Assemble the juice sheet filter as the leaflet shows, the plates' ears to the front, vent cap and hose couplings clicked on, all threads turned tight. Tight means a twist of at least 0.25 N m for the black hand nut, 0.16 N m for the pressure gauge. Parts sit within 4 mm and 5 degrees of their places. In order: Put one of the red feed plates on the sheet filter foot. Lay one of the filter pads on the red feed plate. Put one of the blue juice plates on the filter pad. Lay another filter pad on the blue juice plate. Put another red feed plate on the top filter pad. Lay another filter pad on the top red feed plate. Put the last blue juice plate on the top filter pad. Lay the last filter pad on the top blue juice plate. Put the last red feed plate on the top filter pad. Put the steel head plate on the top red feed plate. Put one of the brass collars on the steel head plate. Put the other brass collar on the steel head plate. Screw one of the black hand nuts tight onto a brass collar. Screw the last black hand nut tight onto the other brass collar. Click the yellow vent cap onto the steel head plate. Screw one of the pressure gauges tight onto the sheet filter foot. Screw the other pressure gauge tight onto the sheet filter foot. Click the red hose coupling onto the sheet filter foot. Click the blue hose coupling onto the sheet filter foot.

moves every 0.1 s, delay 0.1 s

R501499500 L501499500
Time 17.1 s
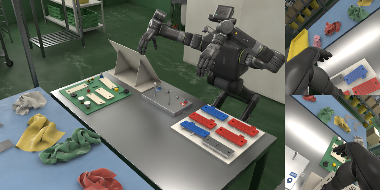C531 R510663655500600500427500432096t515488623i521606624m504606625r487607622l472604602e520654740 L578651559500600500573500568096t515512623i521394624m504394625r487393622l472396602e664642563

R502497501 L501497501
R502491501e500497498 L502491502e496500500
R502484502e500493497 L503484502e494497500
R502479502499500501500e502487498 L503479502499500501500e495492501
R502475501e503480499 L502475501e495486503
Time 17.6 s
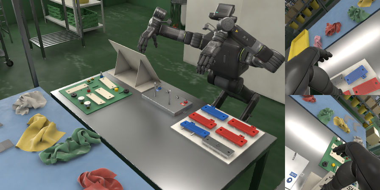C531 R510658656500600499427499432096t515488623i521606624m504606625r487607622l472604602e521651740 L579645559499600500573501568096t515512623i521394624m504394625r487393622l472396602e662640563

R502472501e504476498 L502473501e494482505
R501469500e503476495 L501469500e492480506
R501472500e503477496 L500473500e493481506
R501477499e503480498 L500477500e495482504
R501479500e503480500 L501479500e497483504
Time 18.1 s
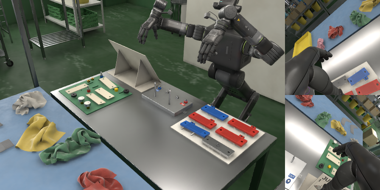C531 R510644656500600499427499432096t515488623i521606624m504606625r487607622l472604602e523639738 L579632559500600500573501568096t515512623i521394624m504394625r487393622l472396602e659631566

R501477500e503479499 L502477500e497482504
R501478501e503480499 L502479500e497482503
R501479500e502480499 L501479500e497482504
R501482500e502481500 L500481500500500500500e497484503
R501480500e502480499 L500480500e496484503
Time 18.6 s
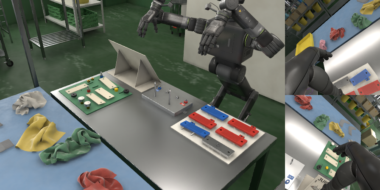C531 R510634656500600499427499432096t515488623i521606624m504606625r487607622l472604602e524629738 L579621559500600500573500568096t515512623i521394624m504394625r487393622l472396602e658622568

R500477500500500500500e502479499 L501478500e497482503
R501478500e502479498 L501479500e497483503
R501482500e501483499 L501482500e496486502
R501480500e501482498 L501480500e495484502
R501479500500500500500e501480498 L501479500e496483502
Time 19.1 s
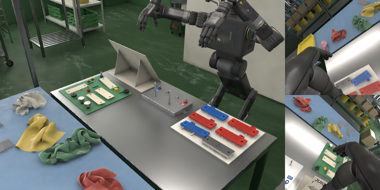C531 R510622656500600499427499432096t515488623i521606624m504606625r487607622l472604602e525619738 L578610559500600500573501568096t515512623i521394624m504394625r487393622l472396602e656614569

R501480500e501481498 L501480500e495485502
R501482500e500484498 L501483500e494488502
R501485500e500486499 L501486500500500500500e494491501
R501491500e499490500 L501491501e494496500
R501496501500500500500 Le495500500
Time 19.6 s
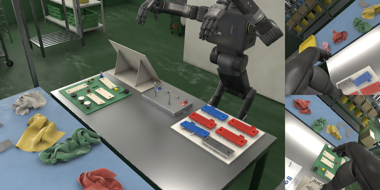C531 R510616655500600500427500432096t515488623i521606624m504606625r487607622l472604602e525611738 L578603559500600500573500568096t515512623i521394624m504394625r487393622l472396602e654608570

hold
L502500500
hold
hold
hold
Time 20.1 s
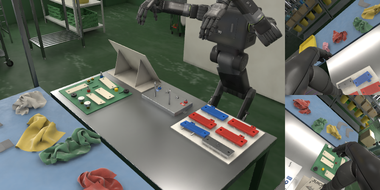C531 R510616656500600500427500432096t515488623i521606624m504606625r487607622l472604602e525611738 L578603559500600500573500568096t515512623i521394624m504394625r487393622l472396602e653609570

R502499499
R503500497499500499500
R506501495497500497500
R509503492495500495500e500501502
R512505489493500493500e501498505
R515506486492500491500e501499505
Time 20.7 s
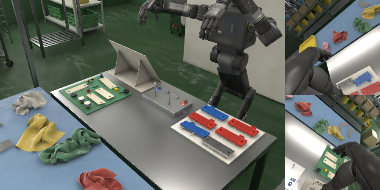C531 R513617652507600493427501432096t515488623i521606624m504606625r487607622l472604602e525611739 L578603559500600500573500568096t515512623i521394624m504394625r487393622l472396602e653609570

R518508484490501488500e500503503
R522508482489502485500e500504505
R525508481488503483500e501501508
R528508481487503479500e501503508
R531507481486504475500e501504508
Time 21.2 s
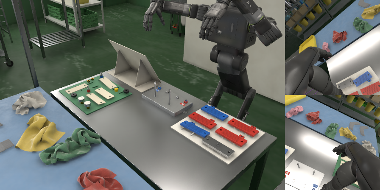C531 R523622643529593476425507434096t515488623i521606624m504606625r487607622l472604602e525612741 L578603559500600500573500568096t515512623i521394624m504394625r487393622l472396602e653609570

R533505481486506471500e501505509
R534502482486508467500e502502510
R533499483487510463500e502503511
R530496485488511459500e502504511
R526492486488513455500e502506511
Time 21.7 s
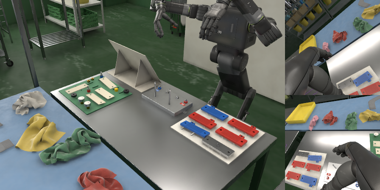C531 R541622632568555451428534439096t515488623i521606624m504606625r487607622l472604602e526614746 L578603559500600500573500568096t515512623i521394624m504394625r487393622l472396602e653609570

R519488487489514453500e502506511
R512486488490515452500e502504509
R504484489490516450500e502504508
R496483491491517450500e502503507
R486486492491518451500e502502507
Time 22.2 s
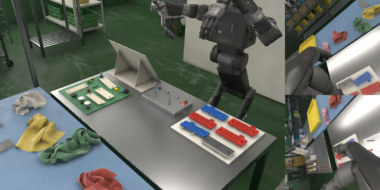C531 R547613624567481428461573444096t515488623i521606624m504606625r487607622l472604602e527616751 L578603559500600500573500568096t515512623i521394624m504394625r487393622l472396602e653609570

R477490495491520451500e501503505
R467497499492521450500
R461502503493522450500 L501498501500500500500
R455511508493525449500e502498503
R452509513493527449500
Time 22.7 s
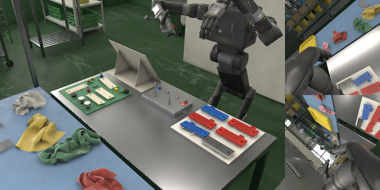C531 R529610623497438421511578438096t515488623i521606624m504606625r487607622l472604602e528616754 L578603559500600500573500568096t515512623i521394624m504394625r487393622l472396602e653609570

R455508517493526452500
R461502519493524456500e502485501
R469504520495522460500e503481501
R475505521496522464500e503481501
R480510524497522466500e504482501
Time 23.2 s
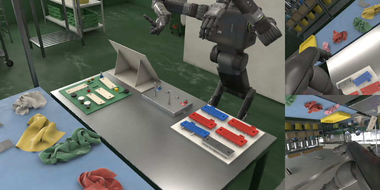C531 R505614633424464446533551420096t515488623i521606624m504606625r487607622l472604602e529610755 L578603559500600500573500568096t515512623i521394624m504394625r487393622l472396602e653609570

R486512526497521468500e504484503
R491515528498521469500e504485502
R496517530499521471500e505485502
R500518531501521473500e505485502
R505517531502520475500e506484502
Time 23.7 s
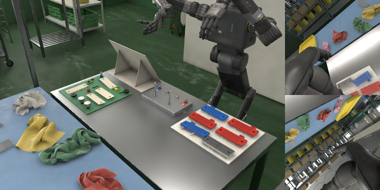C531 R498624649403512480522532408096t515488623i521606624m504606625r487607622l472604602e532602757 L578603559500600500573500568096t515512623i521394624m504394625r487393622l472396602e653609570

R508515530502519478500e506485502
R511515529503519480500e504489502
R513513529504517481500e505489501
R515511526504515483500e505489502
R515509525504514486500e505490502
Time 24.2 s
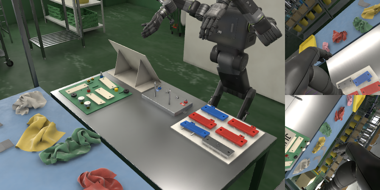C531 R503634665413547512504531405096t515488623i521606624m504606625r487607622l472604602e535596759 L578603559500600500573500568096t515512623i521394624m504394625r487393622l472396602e653609570

R514507522503513488500e504493501
R513506520503511489500e504493502
R512504516503509491500
R511503513503508493500
R509502510502506495500
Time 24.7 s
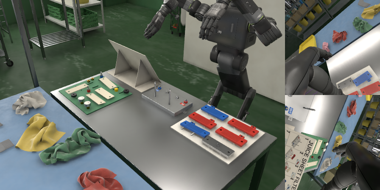C531 R509639676428562531492537408096t515488623i521606624m504606625r487607622l472604602e536593760 L578603559500600500573500568096t515512623i521394624m504394625r487393622l472396602e653609570

R506500507502504497500
R504499504
hold
hold
hold
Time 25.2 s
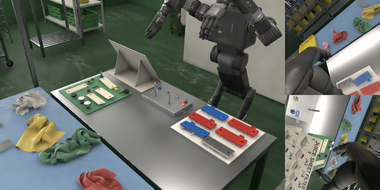C531 R511639679432564536489540409096t515488623i521606624m504606625r487607622l472604602e536593760 L578603559500600500573500568096t515512623i521394624m504394625r487393622l472396602e653609570

hold
hold
R502498501
hold
R502498500
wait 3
L503514503500502500500t500496501i500504501m500504500r500505500l500503502e511506495
L504530507500504500500t500490501i500510501m500510500r500510500l500507504e522510491
L505544509500507500500t500489501i500512501m500512500r500512500l500509504e527518489
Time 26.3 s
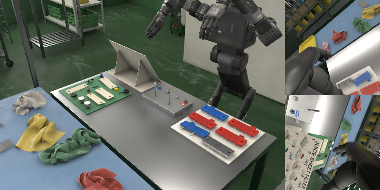C531 R512639679432564536489539409096t515488623i521606624m504606625r487607622l472604602e536593760 L579609560500600500575500566093t515507624i521400625m504398625r488399622l472399604e657611568

L506548510501510500500t500487500i500512500m500512500r500512500l501509504e525527490
L505551511501512500500t500488500i500511500m500512500r500512500l501508503e521532492
Re500501501 L504551511500512500500t500490500i500505500m500503500r500506500e521532494
L505552511500512500500t500498500i500501500m500501500r500501500l500505501
L505549512500512501500t500497500i500501500m500501500r500502500
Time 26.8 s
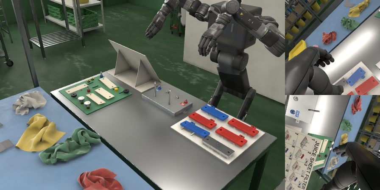C531 R512639679432564536489540409096t515488623i521606624m504606625r487607622l472604602e536593760 L580636565500600500587500550064t515491624i521413626m504411625r488413622l473411609e669626564

L505549511501512500500t501483499i500509500m500506500e518532500
L505547510501511500500t499500500i500501500m500502500r500502500e515531502
L504541509500507500500t500504500i500499500m500502500e515525502
L503533507
L502519505500501500500
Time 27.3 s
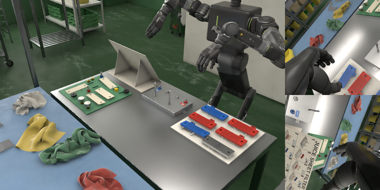C531 R512639679432564536489540409096t515488623i521606624m504606625r487607622l472604602e536593760 L582657570500600500593500536059t515489625i521415626m504415625r488414622l473413609e677639565

hold
Lt500501500
hold
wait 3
L502498500
hold
